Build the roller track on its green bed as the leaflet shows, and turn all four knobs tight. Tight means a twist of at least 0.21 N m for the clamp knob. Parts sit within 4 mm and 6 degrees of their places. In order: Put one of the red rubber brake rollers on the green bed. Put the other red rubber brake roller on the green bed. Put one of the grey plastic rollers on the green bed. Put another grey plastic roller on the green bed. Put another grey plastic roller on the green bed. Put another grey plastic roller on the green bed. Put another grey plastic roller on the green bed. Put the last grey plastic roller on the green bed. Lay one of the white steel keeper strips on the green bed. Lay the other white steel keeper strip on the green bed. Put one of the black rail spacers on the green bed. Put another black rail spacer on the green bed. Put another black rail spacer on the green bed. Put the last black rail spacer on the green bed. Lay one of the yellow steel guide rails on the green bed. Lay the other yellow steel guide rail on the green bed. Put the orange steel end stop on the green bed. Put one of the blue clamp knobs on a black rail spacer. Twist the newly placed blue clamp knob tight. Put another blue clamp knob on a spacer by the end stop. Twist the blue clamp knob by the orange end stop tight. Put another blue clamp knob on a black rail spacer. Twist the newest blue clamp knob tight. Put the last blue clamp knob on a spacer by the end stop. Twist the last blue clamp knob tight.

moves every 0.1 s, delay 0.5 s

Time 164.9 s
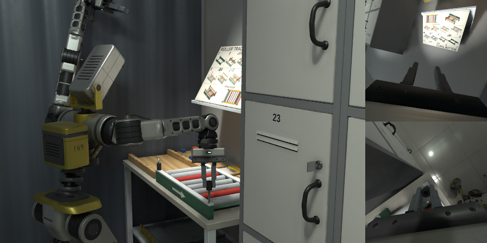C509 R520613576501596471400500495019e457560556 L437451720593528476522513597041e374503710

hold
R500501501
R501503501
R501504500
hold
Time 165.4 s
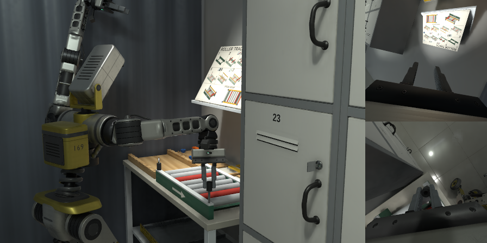C509 R520613575501596471400500495019e456560556 L437451720593528476522513597041e374503710

hold
R500500500
hold
R500502500
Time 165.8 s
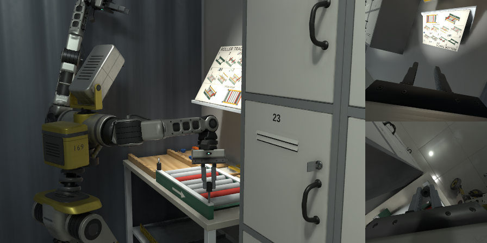C509 R520614576501596471400500495019e457560556 L437451720593528476522513597041e374503710

R500510500
R500517500
R500519500
R500517500e501506499
R500512500
R500507500
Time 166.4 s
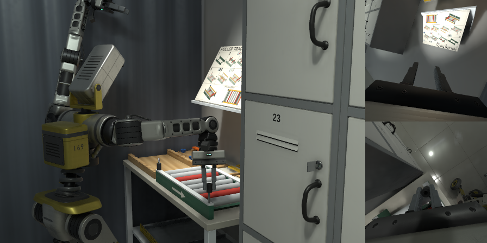C509 R520616576501596471400500495019e457560556 L437451720593528476522513597041e374503710

R500503500
hold
hold
R500500500500500500513
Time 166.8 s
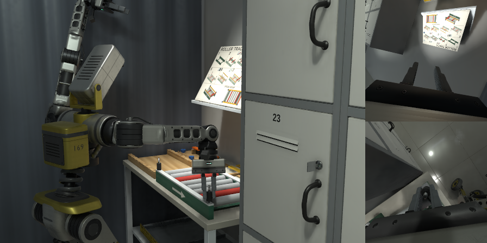C509 R520623576501596471400500495019e457562555 L437451720593528476522513597041e374503710

hold
hold
hold
R500499500
R500490500
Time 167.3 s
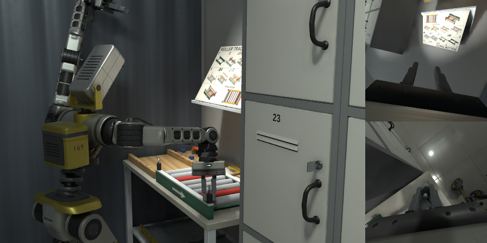C509 R520624576501596471400500495021e458562555 L437451720593528476522513597041e374503710

R499479500
R500471500
R500467500
R501465501e502496501
R505467505500498500500e505490503 Le500500500
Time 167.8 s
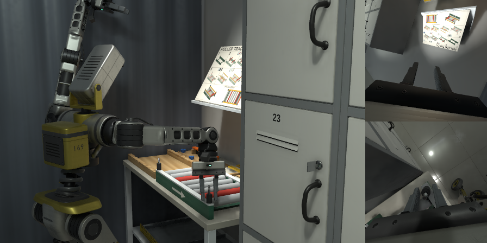C509 R520622576501596471400500495032e457562556 L437451720593528476522513597041e374503710

R516475514501494498500e513485507
R527483524502491497500e522484510 Le500501501
R536496530502489496500e530489512
R542508531502488496500
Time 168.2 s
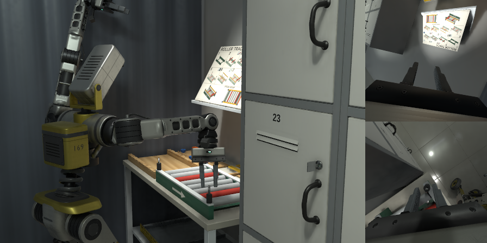C509 R520608576502596471400500495032e457559556 L437451720593528476522513597041e374503709

R543514532502490496500
R543516532502493497500
R542517531501494498500
R542518531501495498500
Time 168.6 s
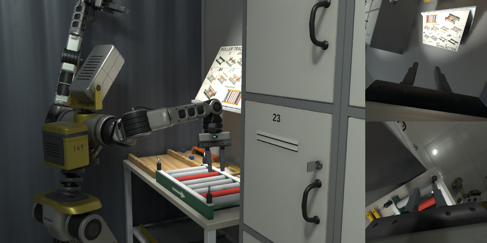C509 R529600583508596473401503485032e462554558 L437451720593528476521513597041e374503710

R542517531501496498500
R541517531501496498500
R542518530501496498500
R542518530501496498500
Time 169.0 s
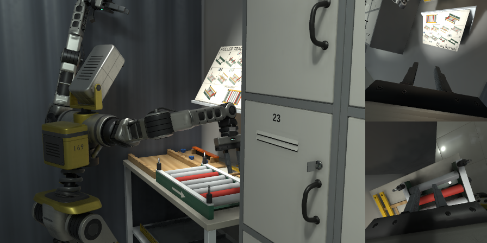C509 R550607599515596477405508470032e484558567 L437451720593528476521513597041e374503710

R542518531501497498500e530532541
R542517531500497498500
R541515530500497498500
R538516528500497498500
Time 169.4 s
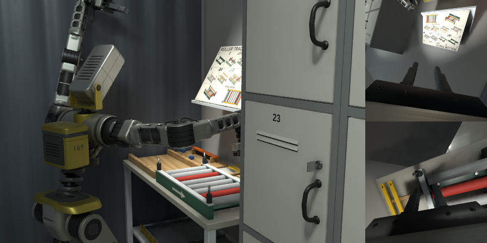C509 R566614611518596480407510465032e497567576 L437451720593528476521513597041e374503710

R531512523500497498500
R522508516
R512505507
R505503502
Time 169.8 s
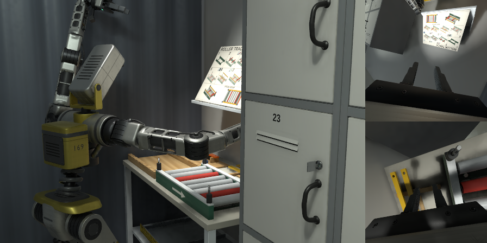C509 R584622624520596482409512461032e510581595 L437451720593528476522513597041e374503709

R501502499
R500502500
hold
hold
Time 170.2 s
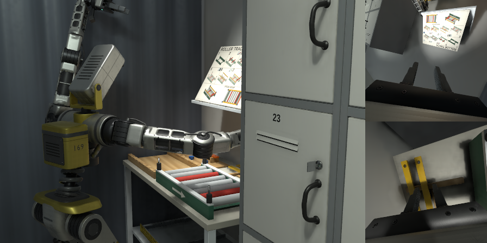C509 R596627633522596484410513458032e517584617 L437451720593528476521513597041e374503709

hold
R498500504
R496500511
R492500521
